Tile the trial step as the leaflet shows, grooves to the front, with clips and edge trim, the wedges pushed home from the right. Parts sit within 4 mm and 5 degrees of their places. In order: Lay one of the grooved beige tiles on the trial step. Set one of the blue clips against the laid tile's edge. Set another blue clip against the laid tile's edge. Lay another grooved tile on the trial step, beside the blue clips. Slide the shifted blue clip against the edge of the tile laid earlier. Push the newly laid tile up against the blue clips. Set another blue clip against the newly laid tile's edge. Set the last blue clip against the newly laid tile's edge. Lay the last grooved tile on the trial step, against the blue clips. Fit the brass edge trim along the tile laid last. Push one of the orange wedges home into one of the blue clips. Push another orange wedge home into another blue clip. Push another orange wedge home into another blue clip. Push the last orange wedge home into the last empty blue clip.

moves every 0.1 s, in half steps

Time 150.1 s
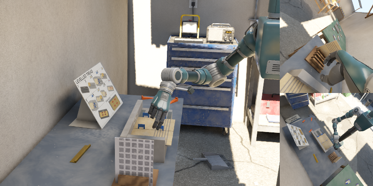C519 R518656597466594503487499401036t515521625i524572625m506572626r490540566l479539560e595623674

B502553467
B502547470
B501540475
B500532479
B500524485
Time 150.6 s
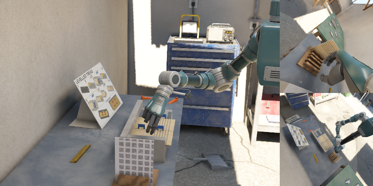C519 R513656587466594507476499403036t515521625i524572625m506572626r490540566l479539560e597623656

B500515490
B500507496
hold
hold
hold
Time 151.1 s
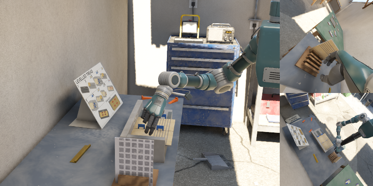C519 R512656586466594507475499403036t515521625i524572625m506572626r490540566l479539560e597623652

hold
hold
R491490480
R482478462500498500500
R470468441502496499500
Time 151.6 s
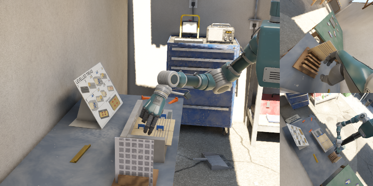C519 R510653582466594507475498403036t515521625i524572625m506572626r490540566l479539560e594623650

R464462429502494499500
R461458419500494500500
R460460417500494500500
R461472419502494499500
R463484422503494501500
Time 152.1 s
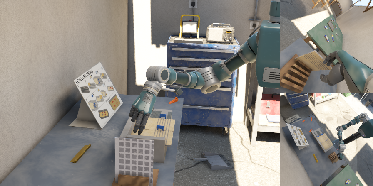C519 R500644564467594506480499402036t515521625i524572625m506572626r490540566l479539560e577617634

R471496438501496502500
R481504460
R492506481
hold
R502498499500498500500
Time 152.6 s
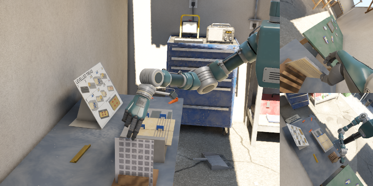C519 R494644552466594506482500402036t515521625i524572625m506572626r490540566l479539560e572615626

hold
hold
R503518501501500502500t500505500i500497500m500497500
R503534505t500507500i500495500m500495500
R503542505503500501500t500507500i500495500m500495500
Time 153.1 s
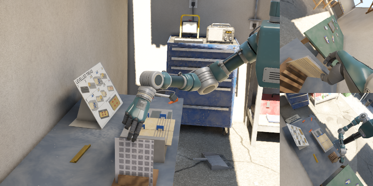C519 R494647553466594506484501401032t515524625i524571625m506571626r490540566l479539560e573616626

R502538504t500506500i500495500m500494500
R502526499t500505500i500495500m500495500
R502516499t500505500i500495500m500494500
Rt500505500i500495500m500494500
Rt500505500i500495500m500494500
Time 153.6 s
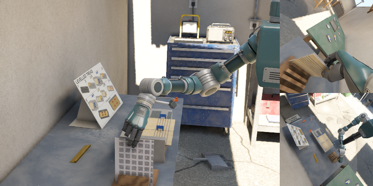C519 R494654554466594507484501401013t515533625i524562625m506561626r490540566l479539560e575618625

Rt500505500i500495500m500494500
Rt500505500i500494500m500494500
Rt500501500i500494500m500499500
Rt500503499i500497500m500498499
Rt502519493i498493497m499491495r500500499l500500499
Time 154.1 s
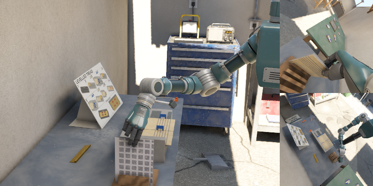C519 R494654554466594507484501401005t515536625i524556626m506556626r490540566l479539560e575618625

Rt504534484i496486493m499484491r500500497l501500497
Rt506543474i495480489m498479487
Rt506542476r500500497l501501497
Ri496480490r500500497
Rr500500497l500500498
Rt506541476r500500497l500500498
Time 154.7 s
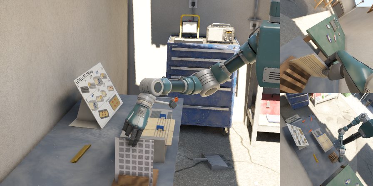C519 R494654554466594507484501401001t515539624i522555625m507555625r490540561l479540555e575618625

hold
Rr500501497l500501498
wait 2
R502478499r500501498l500501498
R502454499
R504420500501498502500
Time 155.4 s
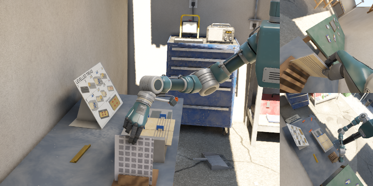C519 R494650554466594507484502401001t515539624i522555625m507555625r490541556l478542551e574616626

R509398504503496501500m497479488r499502499
R517384514506492499500
R525392530512488498500
R533422557521484500500
R539452581526480502500
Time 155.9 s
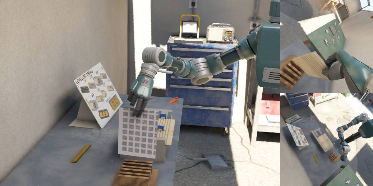C519 R499625561465593513492511401001t516539624i522556625m507554625r490543556l478542551e568605633

R542478598530478502500
R542494602533476503500
R542504602533476503500
R542504602533478503500
R542506602533478503500t503541476m498481489
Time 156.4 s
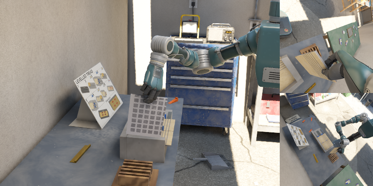C519 R509623589457585530512538408001t517538625i522556625m507554625r490543556l478542551e574600652

R541506601534478504500
R543510600532476505500
R543512597532476508500i497478489m499483490
R544516594530476509500
R546518593531476511500
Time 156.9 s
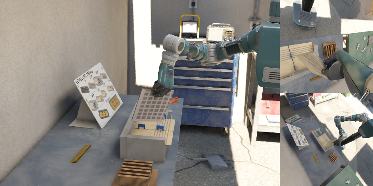C519 R518625614446573541525561425002t517538625i525556625m506553625r490543556l478542551e589595670

R545522592529474512500t501542475i494482492m498482489
R544524590526474515500
R543526588526474515500
R545526587526474515500i495480490
R545526587526474515500
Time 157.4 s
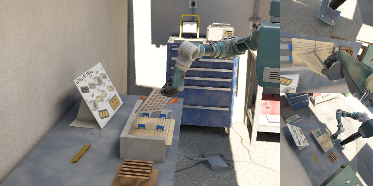C519 R529631640428555542532580450002t517538625i524556626m506554625r490543556l478542551e615591685

R543524588526474515500
R543524588526474515500i498476489m499483490
R541526589526474518500
R539528586524472519500
R538528584521472518500t499541476i497476489
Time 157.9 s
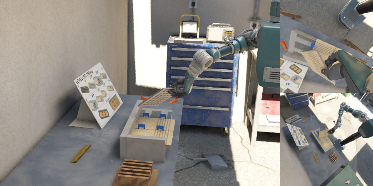C519 R540639665412535531529593477002t518538625i522558626m506553625r490543556l478542551e644580691

R537528580519472519500
R533530578519470522500
R529532575515470524500t498542475i495479490
R528530569514472522500
R522520549511478517500i494481491
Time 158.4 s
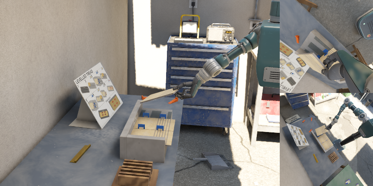C519 R548647686402515509515599498002t517538625i526556625m506554625r490543556l478542551e659570690

R513510527506486511500i493484493
R507504517504492507500
R504504516505494509500
R505504518505492509500t499541476i496478490
R501504518505490509500i497476489
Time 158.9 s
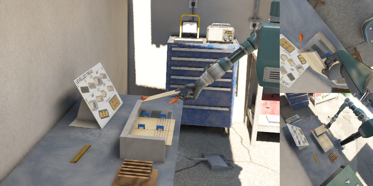C519 R552651693400507497507600505002t516539625i522558626m506555625r490543556l478542551e660570690

R501502518505492509500
R502508520506492511500
R504512528508488511500
R505516534509486516500
R506518533507488517500
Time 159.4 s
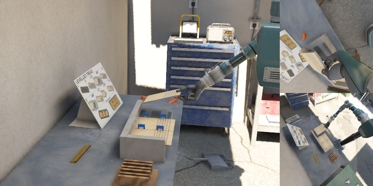C519 R554655700401500486498600509002t516538625i523557626m506555625r490543556l478542551e664578687

R504526525507490517500
R498530513507494517500e507580471
R496524502505498513500e505564475
R499508498502500508500t498541476i496477489e501532486
Re500510496
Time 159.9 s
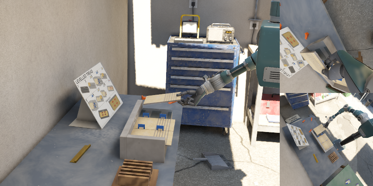C519 R554662704402491481488599513002t516538625i523557626m506555625r490543556l478542551e666592682

Rt497541476i496478490m499482490e501506497
Ri495481491e500510496
hold
Rt499541476i496479490
hold
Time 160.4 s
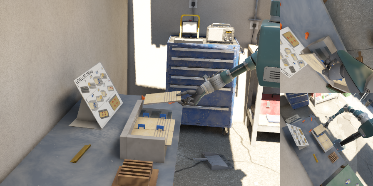C519 R554662704402491481488599512002t515538625i524557625m505555625r490543556l478542551e666592682

hold
Ri493484493
R500496496
hold
R500496496i496478489
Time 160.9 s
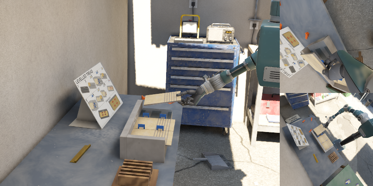C519 R554662703402491481488599512003t514538624i522558626m504555625r490543556l478542551e666592682

hold
hold
R495516496501504506500
R490538494502508508500
R491552491504510507500
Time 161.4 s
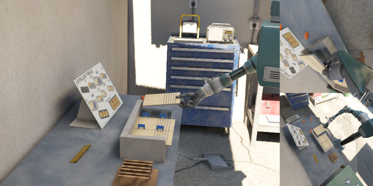C519 R553665703402489483487598513002t513538624i524556625m504555625r490543556l478542551e665598680

R491552491504508507500
R494546489
R497538486
R498522483
R499512482
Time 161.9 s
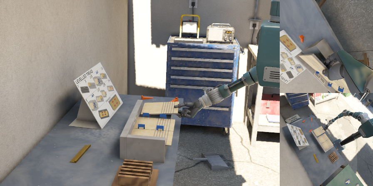C519 R551678701402487487485598515002t513538624i524557625m504555625r490543556l478542551e662610673

R500508487
R500510491
hold
hold
R501496497
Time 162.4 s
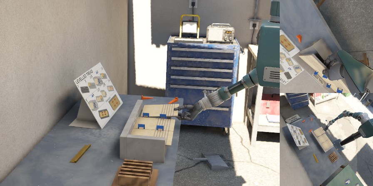C519 R551681699402487487485598515002t513538624i524557625m504555625r490543556l478542551e662612672

hold
hold
hold
R501504497497500504500
R501514497491500505500
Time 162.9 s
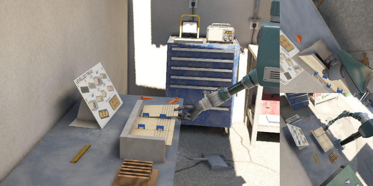C519 R551681699402487487485598514002t513538624i524557625m504555625r490543556l478542551e661613672

R503522496489500506500
R503524496488500504500
R503520496490500503500
R501512497495500503500
Rt503540477i495478490m500482491
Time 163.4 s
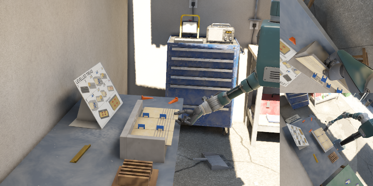C519 R551687699402483489483598504002t512539624i524556625m504555625r490543556l478542551e658617669

R503500496
R501500497500500500500
R502500499t501541476i494480491m497483491
hold
R502500499502500499500t500533484i496485494m497487494
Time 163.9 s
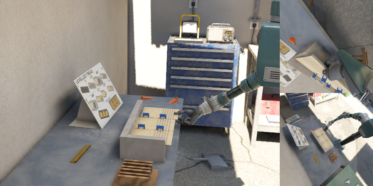C519 R551687699402484488483598504002t513538624i521555625m508555626r490543556l478542551e657617669

R504502495t501512496i502494497m499495498
R506502494500500500500t502499500i504500500m501500500
Rt501499500i502501500m501501500
Rt500499500i501502500m500502500
Rt500500499i501503500m500503500
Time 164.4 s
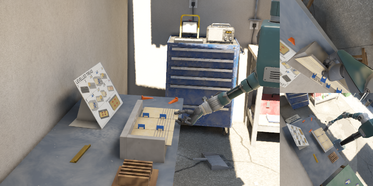C519 R552687699402484488483599504008t514534625i525557625m508556626r490543556l478542551e657617669

Rt500497500i501506500m500507500r500499501l500499501
Rt501494499i499507500m499508499r500499502
Rt501494499r500498506l501498505
Rt500497500m498502500r500499504l501499504
Rt499500500i499501500r500499506
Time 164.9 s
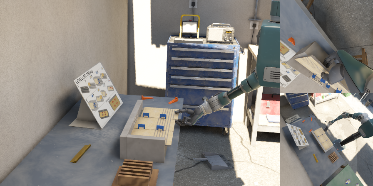C519 R552688699402484488483599504021t515528624i524564625m507565625r490541561l478540555e658617669

Rt500501500r500499505l501499503
hold
Rr500500502l500499502
Rr500500501l500500502
R509498500500500496500
R521498505499498489500
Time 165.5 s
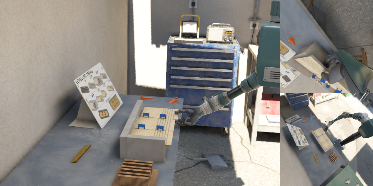C519 R552688699402485488485599504020t515529624i524565625m506564626r490540566l479539559e658616670

R529496512497494481500
R533496519496492475500
R529496521495492473500
R525500516495494478500
R510506510498494483500
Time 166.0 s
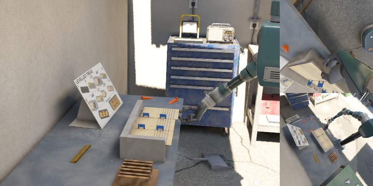C519 R559688703401503484503600500020t515529624i524565625m506564626r490540566l479539559e657603680

R494514506
R480514502
R476508497
R476500497
R482500496t502503500
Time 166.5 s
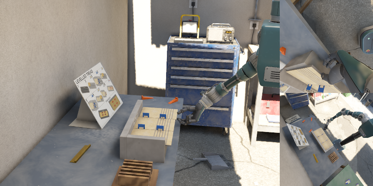C519 R557691705402508482508600499023t514527624i524565625m506564626r490540566l479539559e652605680

Rt502504500
hold
Rt503505500
R505494493499500498500t503500499i500505500m500505500
R519486490500500496500
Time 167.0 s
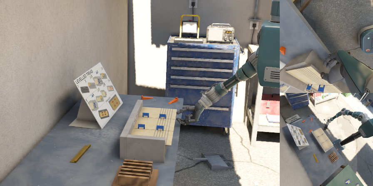C519 R557690705402508481509600499024t516528624i524567625m506567626r490540566l479539559e652604680

R531466495499500489500t501497499
R538436500498496479500t499497500i500501500
R550428512500490470500
R566442526504484470500
R577458533505478472500
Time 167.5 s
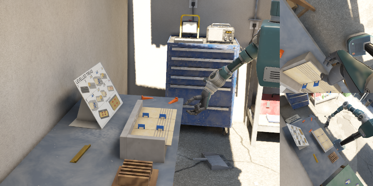C519 R571677708408530474530595502029t516525624i524569625m506569626r490540566l479539559e658582688

R580466539506474474500
R581470540509474475500
R580468539512474475500
R580468539513474475500
R580470539513474475500
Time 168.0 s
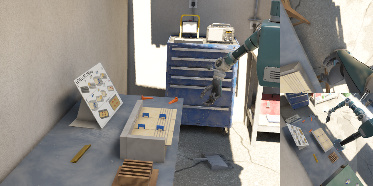C519 R594670719426553459550584520029t516525624i524569625m506569626r490540566l479539559e662568690

R579472537514474476500
R578470535515474478500
R579470537516474480500
R579470537518476479500
R581472536520476478500
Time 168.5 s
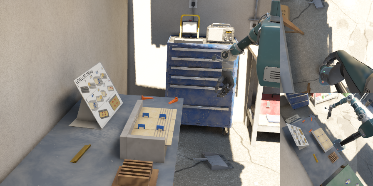C519 R616663730450573454558568545029t516525624i524569625m506569626r490540566l479539559e665558689

R580472534519474481500
R577472533520476482500
R574472533521476484500
R564476527517480486500
R547482520515486490500
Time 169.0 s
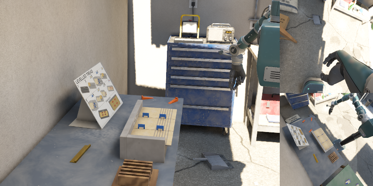C519 R635658739470586459555551566029t516525624i524569625m506569626r490540566l479539559e667547687

R529490512508492493500
R511496503504496498500
hold
hold
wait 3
B500500504
